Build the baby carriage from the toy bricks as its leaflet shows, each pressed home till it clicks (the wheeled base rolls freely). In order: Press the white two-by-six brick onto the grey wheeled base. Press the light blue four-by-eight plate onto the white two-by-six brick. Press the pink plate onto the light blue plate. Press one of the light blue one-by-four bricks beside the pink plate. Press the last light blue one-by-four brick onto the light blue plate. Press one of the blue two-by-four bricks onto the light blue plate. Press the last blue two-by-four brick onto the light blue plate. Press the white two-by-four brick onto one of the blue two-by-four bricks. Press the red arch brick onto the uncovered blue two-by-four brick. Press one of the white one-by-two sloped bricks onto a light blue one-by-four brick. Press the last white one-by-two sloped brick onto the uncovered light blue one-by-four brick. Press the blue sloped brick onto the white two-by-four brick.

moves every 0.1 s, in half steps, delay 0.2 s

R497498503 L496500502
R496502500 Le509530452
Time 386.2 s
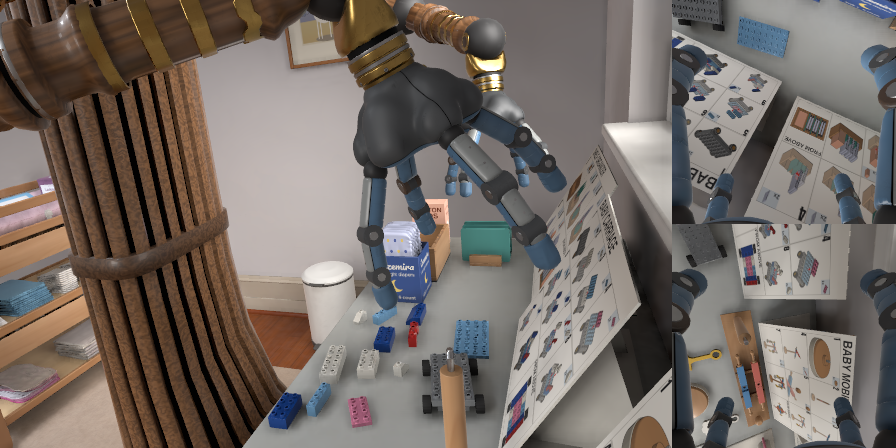C517 R529543374538592497528486405195t500390679i609500679m500609679r391500679e391492364 L571562495499597477431516571195t500610679i610500679m500390679r390500679e540466612

L496502502e494558457
Le485574456
Le483574453
Le483570448
Le484566444
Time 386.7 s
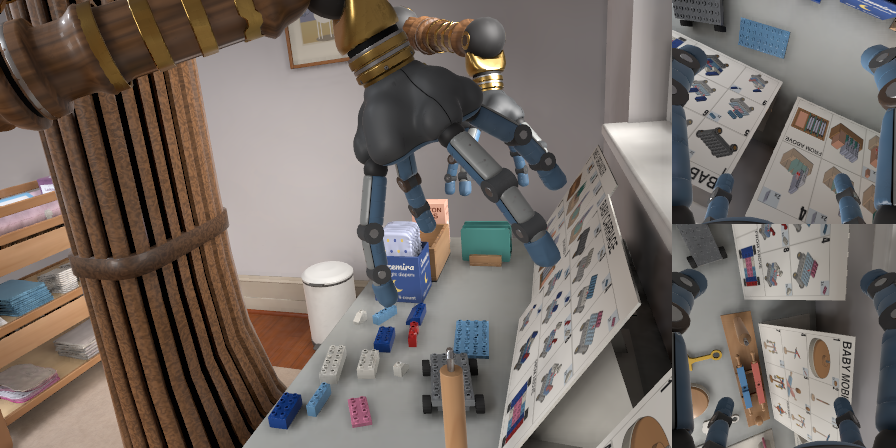C517 R528543374538592497528486405195t500390679i609500679m500609679r391500679e391492363 L571562494499597477431516571195t500610679i610500679m500390679r390500679e533479613

Le485562441
Le487558438
Le488554435
Le488550435
Le491546432
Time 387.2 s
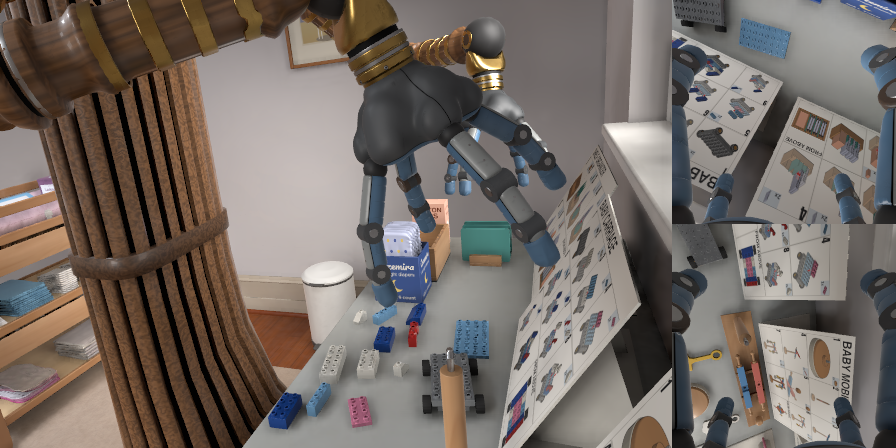C517 R528543374538592497528486405195t500390679i609500679m500609679r391500679e391492364 L572562494499597477431516571195t500610679i610500679m500390679r390500679e521497609

Le493540431
Le496534432
L495506504e498530431
Le500526432
Le505520432
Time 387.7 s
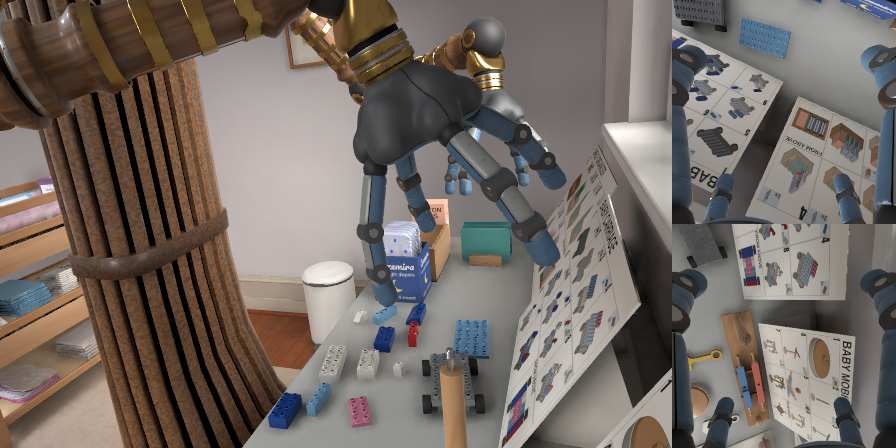C517 R528543374538592497528486405195t500390679i609500679m500609679r391500679e391492363 L572562494499597477431516571195t500610679i610500679m500390679r390500679e509513599

Le507516433
Le511512436
Le514506439
Le518502442
Le520498447
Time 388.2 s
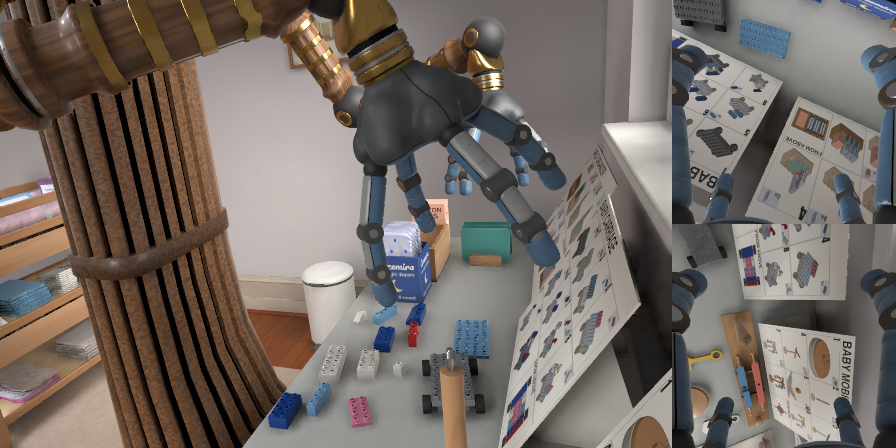C517 R528543374538592497528486405195t500390679i609500679m500609679r391500679e391492363 L572562494499597477431516571195t500610679i610500679m500390679r390500679e498524587

Le524496452
Le528492455
Le531490457
Le533488461
Le536486464
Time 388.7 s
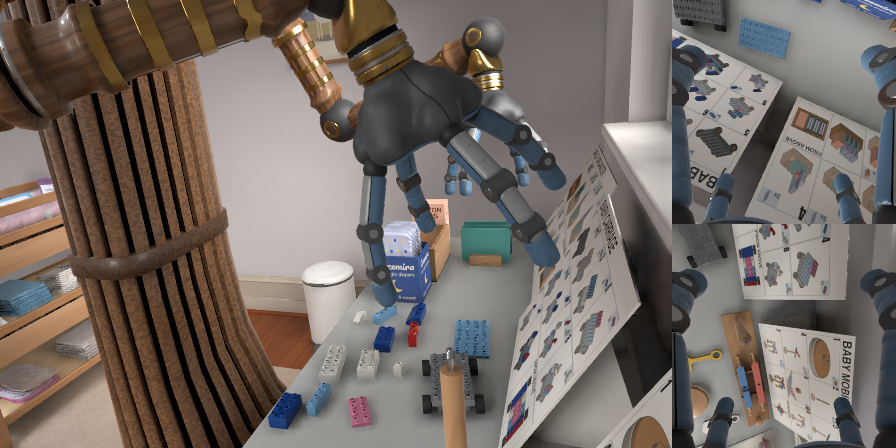C517 R528543374538592497528486405195t500390679i609500679m500609679r391500679e391492363 L572562494499597477431515571195t500610679i610500679m500390679r390500679e489529575

Le538486468
Le541486469
Le543484474
hold
hold
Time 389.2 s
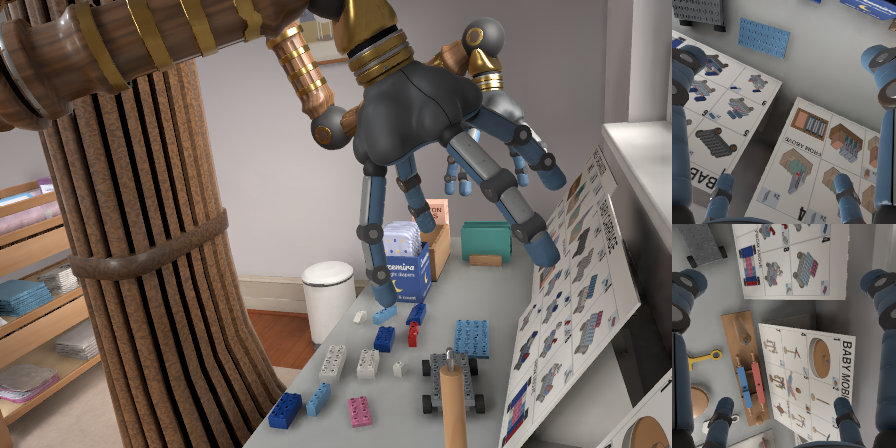C517 R528543374538592497528486405195t500390679i609500679m500609679r391500679e391492363 L572563495499597478431515571195t500610679i610500679m500390679r390500679e484532567

hold
Re561508504
Re563532522
Re566548534
Re567550538
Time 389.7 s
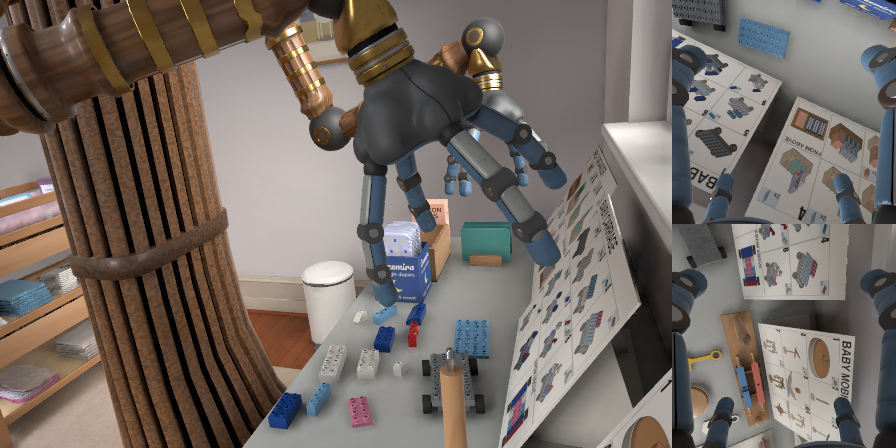C517 R529543374538592497528486405195t500390679i609500679m500609679r391500679e392497367 L572562494499598478431515571195t500610679i610500679m500390679r390500679e484532566

Re568544540
Re570538539
Re571534536
Re571530532
R495506504e570524530
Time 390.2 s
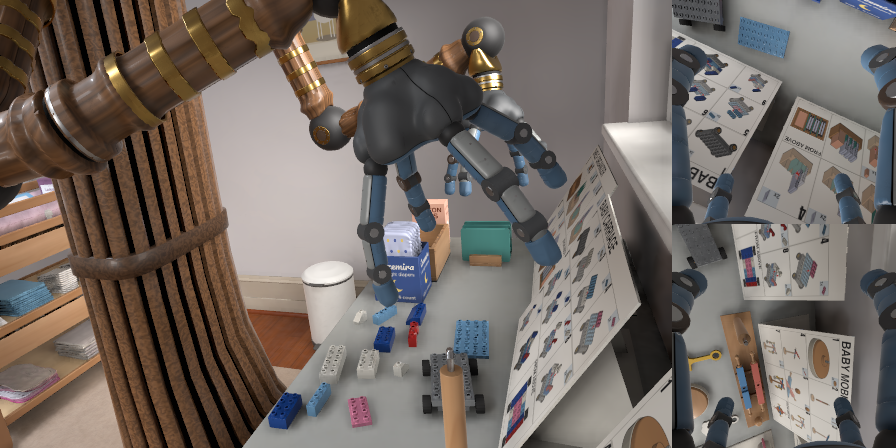C517 R529543374539592498528486405195t500390679i609500679m500609679r391500679e396512382 L572562495499598478431515571195t500610679i610500679m500390679r390500679e484532566

Re570520528
Re568514524
Re567510518
Re565506513
Re561502508
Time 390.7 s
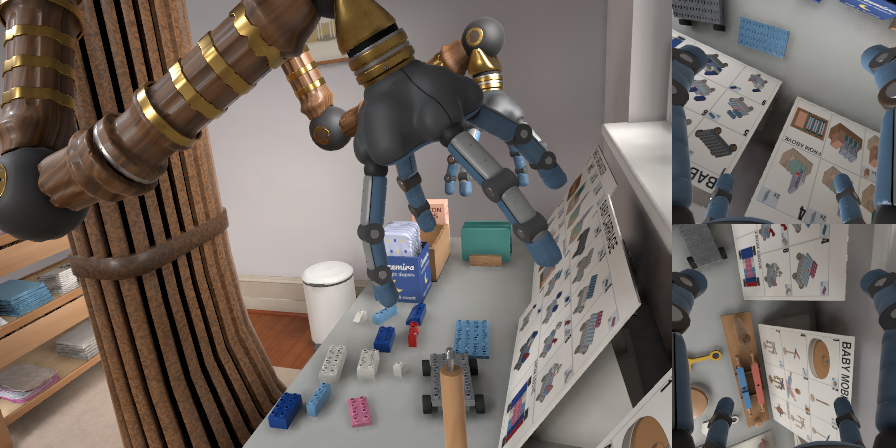C517 R529543374539592498528486405195t500390679i609500679m500609679r391500679e403524398 L572562495499598478431515571195t500610679i610500679m500390679r390500679e484532566

Re559496504
Re556494499
Re555492495
Re551490492
Re550488489
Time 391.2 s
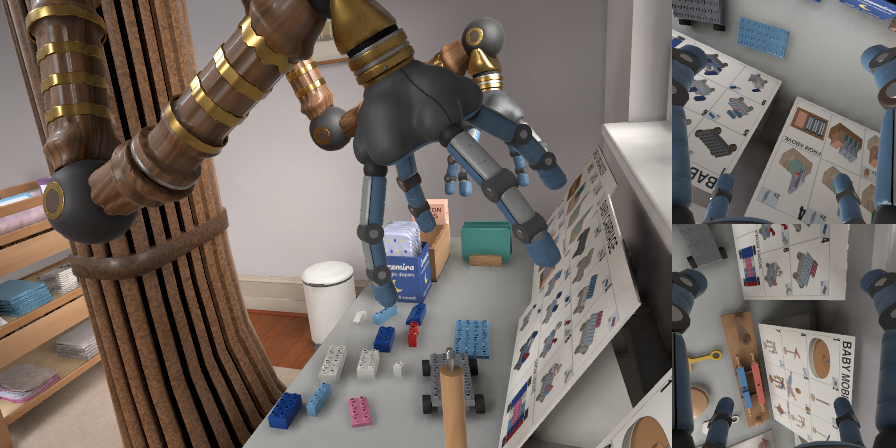C517 R528543374538592498528486405195t500390679i609500679m500609679r391500679e410530412 L572563495499598478431515571195t500610679i610500679m500390679r390500679e484532566

Re548488485
R497502503e547488483
Re546486481
Re544486480
Re544486480
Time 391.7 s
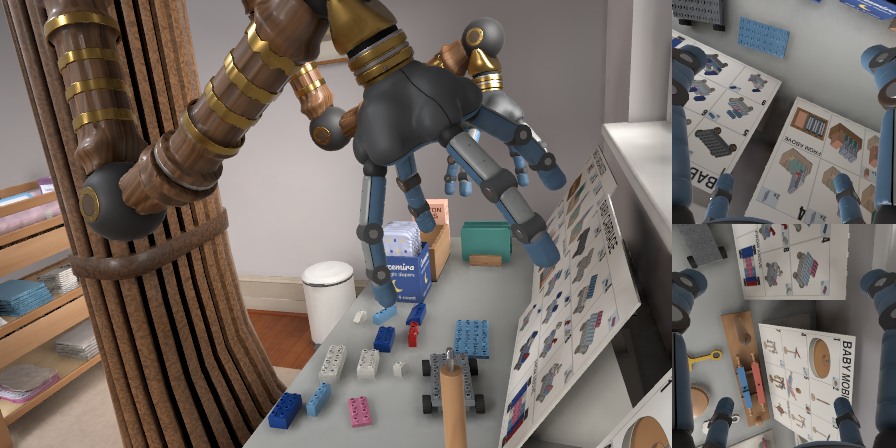C517 R528543374538592498528486405195t500390679i609500679m500609679r391500679e416532420 L572562495499598478431515571195t500610679i610500679m500390679r390500679e484532566

hold
Re536484468
hold
hold
hold
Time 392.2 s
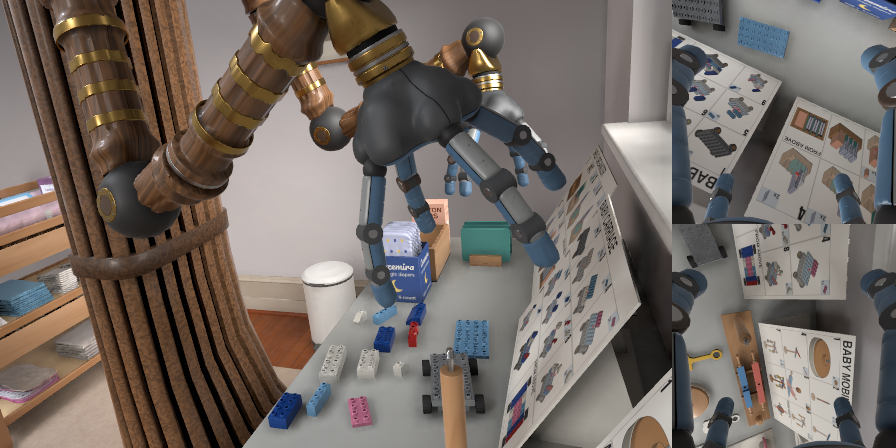C517 R528543374538592497528486405195t500390679i609500679m500609679r391500679e418533424 L572563495499598478431515571195t500610679i610500679m500390679r390500679e484532566

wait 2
Re537484470
hold
Re542484477
Re544484480
Re544486480
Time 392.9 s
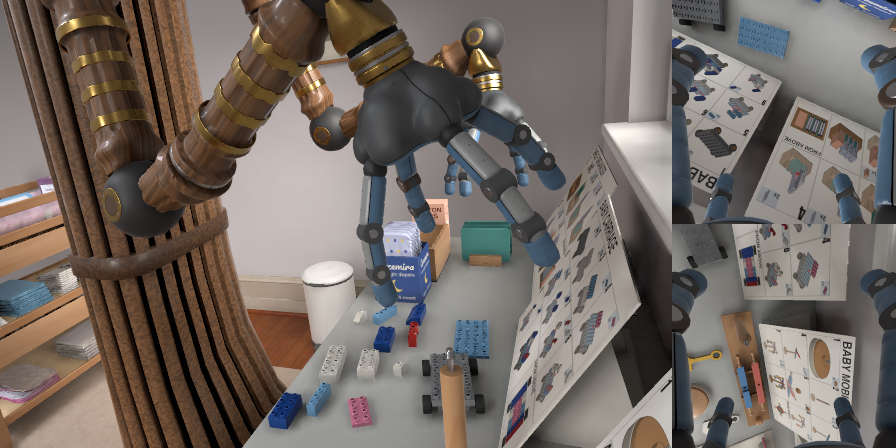C517 R528543374538592497528485405195t500390679i609500679m500609679r391500679e420533426 L572562495499598478431515571195t500610679i610500679m500390679r390500679e484532566

hold
Re543486479
hold
Re545484482
R493504508t500505500i495500500m500495500r505500500 L491504510501500497500t500495500i495500500m500505500r505500500
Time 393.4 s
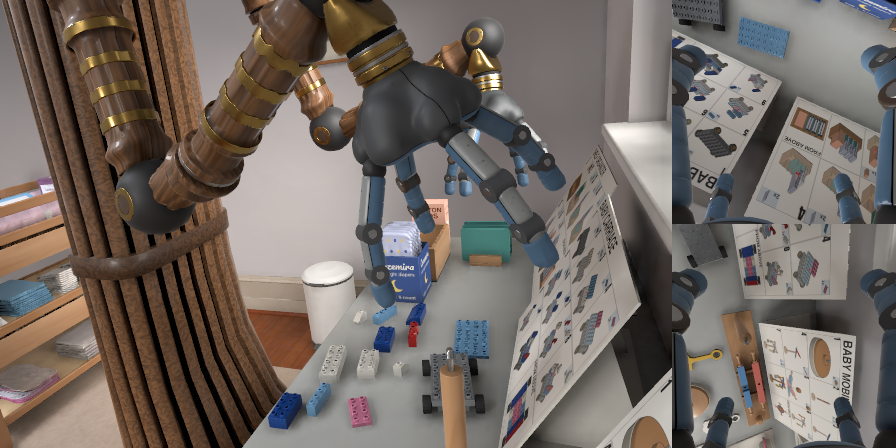C517 R528543374538592497528486405195t500390679i609500679m500609679r391500679e422534429 L572562495499598478431515571195t500610679i610500679m500390679r390500679e484532566

R484508527500502500500t500510500i490500500m500490500r510500500 L482506523500500491500t500489500i489500500m500511500r511500500
R470514540499506503500t500511500i489500500m500489500r511500500 L471506539503500481500t500489500i488500500m500512500r512500500
R459528556498508505500t500509500i489500500m500489500r511500500 L463510549507498471500t500491500i489500500m500511500r511500500
R456542563498508505500t500506500i489500500m500489500r511500500 L456512555509496465500t500494500i489500500m500511500r511500500
R457554565496510506500t500505500i489500500m500489500r511500500 L451514561511496471500t500495500i489500500m500511500r511500500
